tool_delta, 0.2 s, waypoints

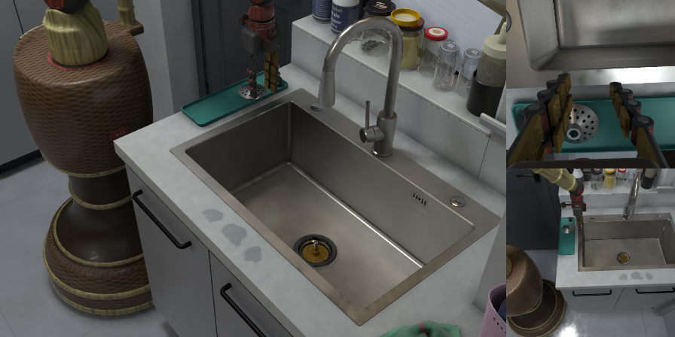R 7 916 1389, 0 100 0, -79 0 -61, 46. Base. Camera 1793, -1 65 76, 100 2 0

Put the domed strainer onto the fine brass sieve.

R449484500499499500500 B500500500
